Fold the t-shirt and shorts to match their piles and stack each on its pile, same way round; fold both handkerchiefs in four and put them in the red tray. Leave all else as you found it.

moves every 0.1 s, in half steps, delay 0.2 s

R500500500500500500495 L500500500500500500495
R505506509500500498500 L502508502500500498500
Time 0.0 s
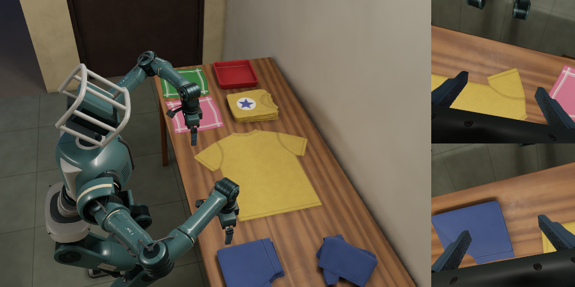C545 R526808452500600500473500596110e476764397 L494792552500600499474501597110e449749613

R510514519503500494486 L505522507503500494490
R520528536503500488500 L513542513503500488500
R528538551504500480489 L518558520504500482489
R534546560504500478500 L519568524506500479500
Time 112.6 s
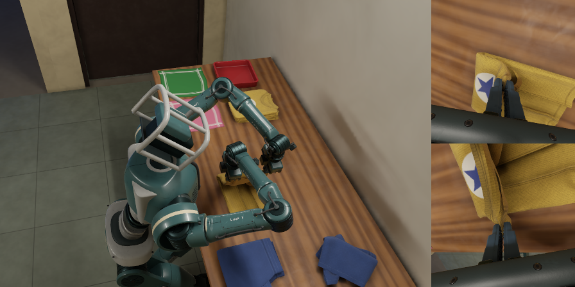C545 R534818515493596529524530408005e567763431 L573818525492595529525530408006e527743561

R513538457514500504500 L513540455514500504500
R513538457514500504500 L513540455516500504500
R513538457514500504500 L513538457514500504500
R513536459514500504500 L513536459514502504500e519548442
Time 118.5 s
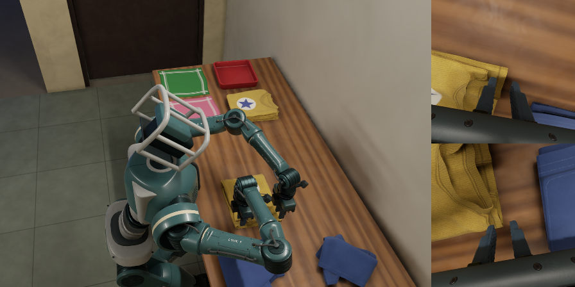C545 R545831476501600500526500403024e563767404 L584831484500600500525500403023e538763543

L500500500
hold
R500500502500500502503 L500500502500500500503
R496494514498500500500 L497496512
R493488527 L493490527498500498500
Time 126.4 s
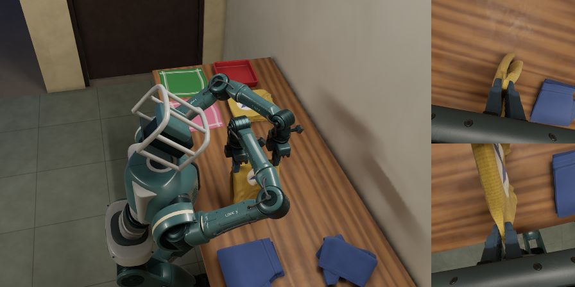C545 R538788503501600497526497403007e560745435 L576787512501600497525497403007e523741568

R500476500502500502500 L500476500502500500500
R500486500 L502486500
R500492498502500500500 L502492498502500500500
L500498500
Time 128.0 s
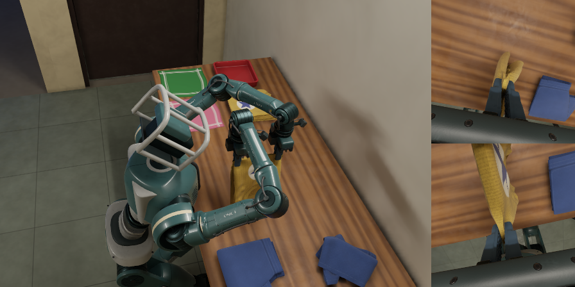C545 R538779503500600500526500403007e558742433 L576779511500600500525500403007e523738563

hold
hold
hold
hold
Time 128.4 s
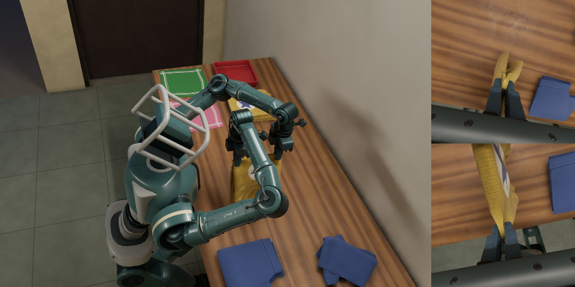C545 R538779503500600500526500403007e558742434 L576779511500600500525500403007e523738563

hold
hold
hold
hold
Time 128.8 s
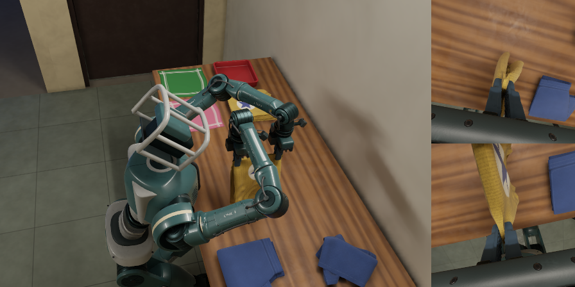C545 R538779503500600500526500403007e558742434 L576779511500600500525500403007e523738563

hold
L500498500500498500500
R500500498500498500500 L500498502500496500500
R502498496500494500500e495490493 L502498504500494500500
R505496494498490500500e491486491 L501496508500490500500
R505494492498488500500 L501494510498488500500
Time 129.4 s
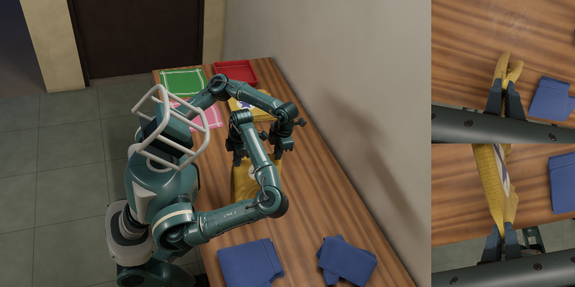C545 R538779502500600500527500404007e558742433 L576779511500600500527500404007e523738563

R507494493498486500500e495492491 L501494512498486498500
R509494491498482500500e495492489 L503494512498482498500
R511492489498480500500e493488487 L502492514498480500500
R515492490498478500500e489484487 L504492517496478500500
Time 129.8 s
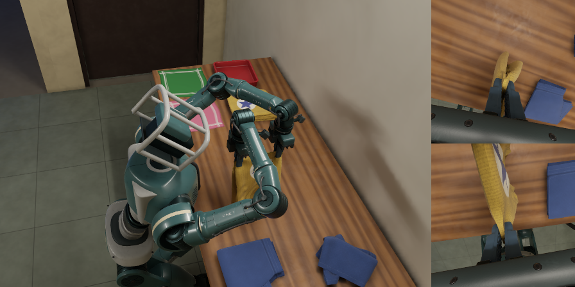C545 R540778501501600498536498407007e557740432 L576778514501600499536498407007e522738565

R517492490496476498500e491488491 L506492519496476498500
R519492488494476497500e493490493 L506492519496474498500
R523490489494476497500e489484493 L506490519496474498500
R527488491496474498500e485480490 L508490519494474495500
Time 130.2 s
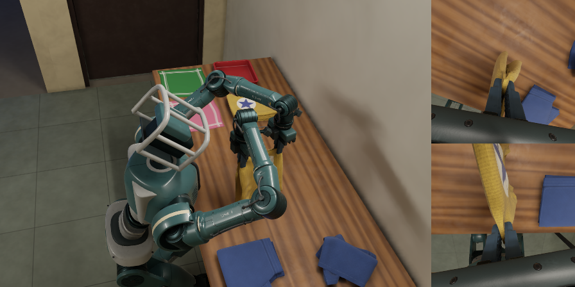C545 R543777499502600496551496414007e555738429 L577776517502600496551496414007e520737567

R529490491494472495500e483480492 L508490521495474493500
R529490491494474495500e485480494 L508490521494474495500
R531490491495474493500e484480496 L508490519494472495500
R533488494495474493500e482480496 L508490519495472493500
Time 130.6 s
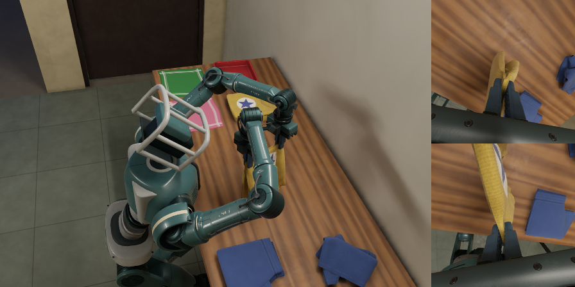C545 R549775497506600493566491425007e552734428 L579774521506600493566491425007e518736570

R535488494495472493500e484482498 L508490519495474493500
R537488496495472493500e490490501 L510488519495474493500
R539490496495474491500e492490501 L510490517495474491500
R539494496493474491500e490488501 L510494517495472491500
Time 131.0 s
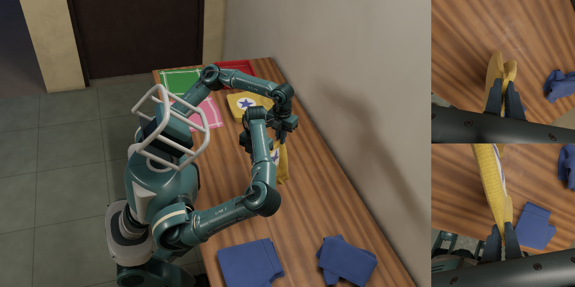C545 R556772495512599491579485440007e549730427 L581772525512599491579485440007e515735574

R539496496495472491500e494494499 L510496517495472491500
R540500498495472491500 L510500517495474489500
R544500499495474489500 L512500515495474489500e481490512
R544500501495474489500 L510500515495474489500
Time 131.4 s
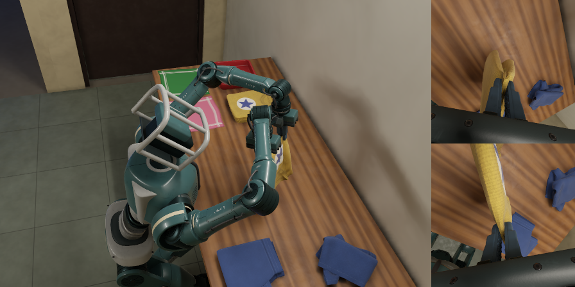C545 R564771495520598491588478457007e547728427 L583771529520598490588478457007e512734577

R546500501497474490500 L510498515497474490500
R548500501497472488500 L512500515497472490500
R548498503497472488500 L513500513497472488500
R546498503497474488500 L513500511497474488500
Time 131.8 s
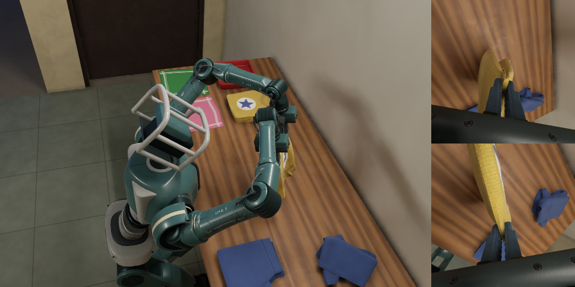C545 R574771495529595493592470475007e549730426 L585771532529595492592470475007e508732579

R546500505497474488500 L513500511499474488500
R548500505499474488500 L515500512499474488500
R547500507499476488500 L513498510499476488500
R545500507499478488500 L513498508499476488500
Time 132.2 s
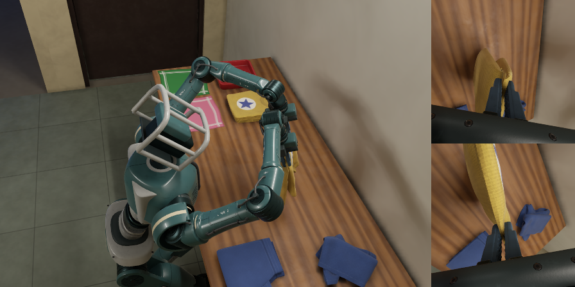C545 R584771496538592498592462494007e551733425 L588771535538592498592461494007e506730580

R542500507501478488500 L513500508501478488500
R540498506501478490500 L513500506503480490500
R535498508501480490500 L511498505501482490500
R531500508501484490500 L509500505501482492500
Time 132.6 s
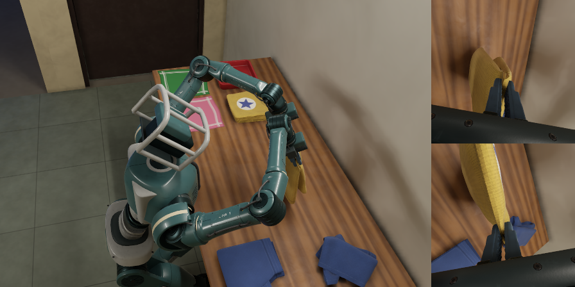C545 R593771497545589505588454509007e553735423 L591771536546589505588454509007e505729579

R527500507501486492500 L508500505501484492500
R524500505501488494500 L508500503501488494500
R520500504500492496500 L506500503500492496500
R512500503500494496500 L504500502500494496500
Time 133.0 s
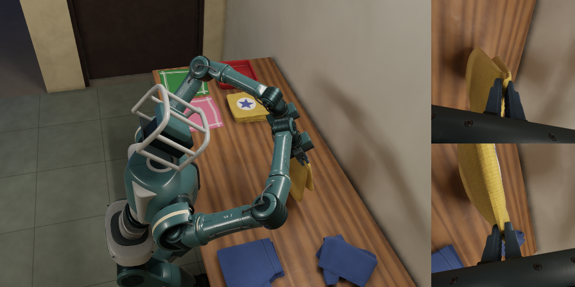C545 R600771499550586512584449519007e555738422 L593771537550586511583449520007e505727576

R506500501 L502498502
R502498500500498498500 L500498500500498498500
R502498500
hold
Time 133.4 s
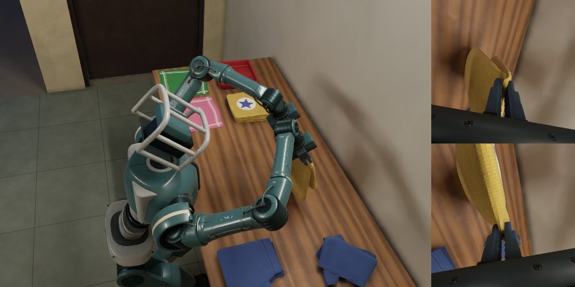C545 R602771499551585513582447521007e555739422 L594771538551585513582447522007e505726575

hold
hold
hold
hold
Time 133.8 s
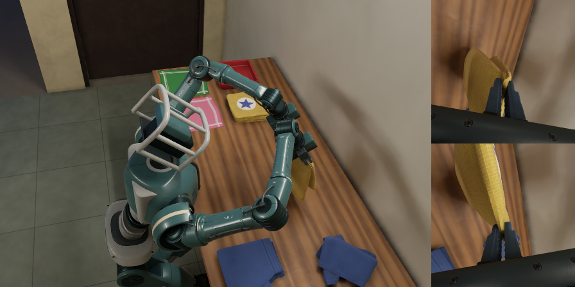C545 R602771500551585514582447521007e555739422 L594771537552585513582447522007e504726575

B500502500
B500505500
L500500502 B500508500
B500511500
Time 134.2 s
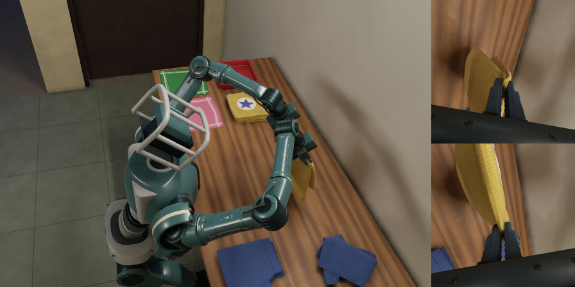C545 R602771500551585514582447521007e555739422 L594771538551585513582447522007e504726576

B500513500
B500515500
B500518500
B500520500
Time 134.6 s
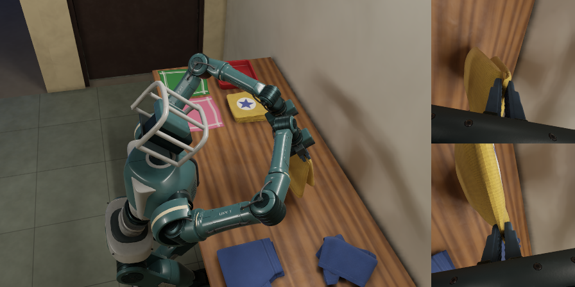C545 R601771505551585514582447521007e554739426 L592771543551585513582447522007e503726580

B500523500
B500525500
B500527500
B500528500
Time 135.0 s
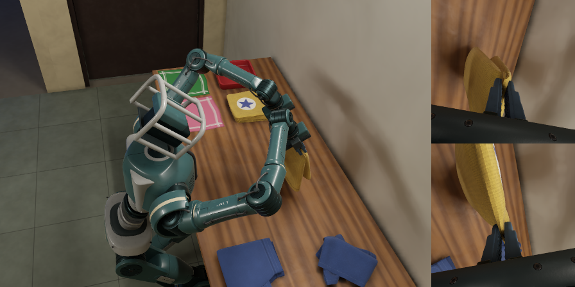C545 R599771513551585514582447521007e552739434 L590771551551585513582447522007e501726588

B500530500
B499532500
B499534500
B500536500
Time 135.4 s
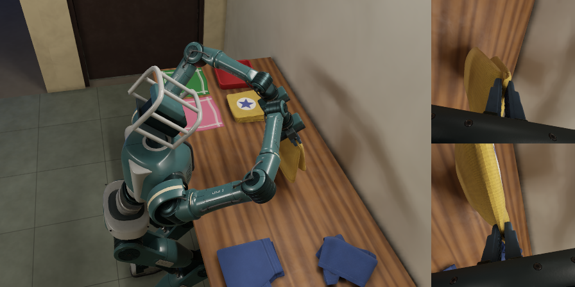C545 R596771525551585514582447521007e549739445 L587771563551585513582447522007e498726599

B500537500
B500538500
B500539500
B500540501
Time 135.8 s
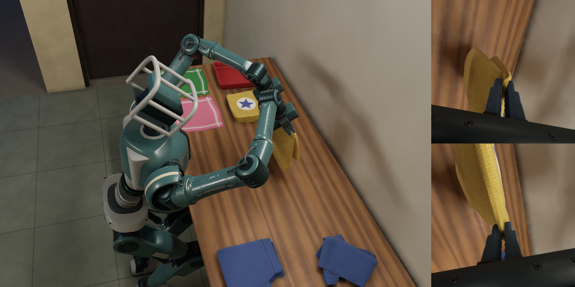C545 R592771540551585514582447521007e545739460 L583771578551585513582447522007e494726614

B500540501
B500541500
B500541500
B499541500
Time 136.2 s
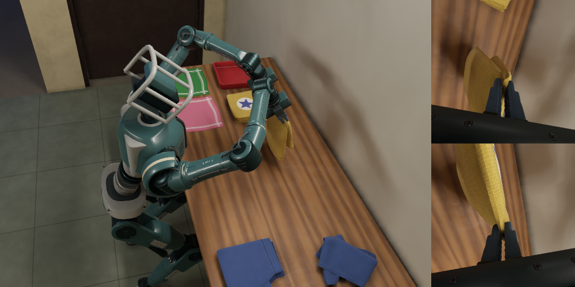C545 R587771556551585514582447522007e541739476 L579771594551585513582447522007e490726630

B499541500
L500500500 B500541500
B500541500
B500540500
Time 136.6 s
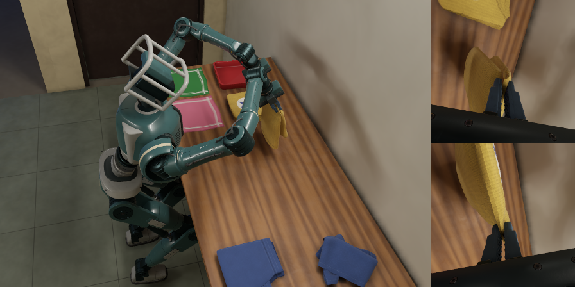C545 R582771573551585514582447522007e536739493 L574771611552585513582447522007e485726647

B500540500
B500539500
B500537500
B500536500
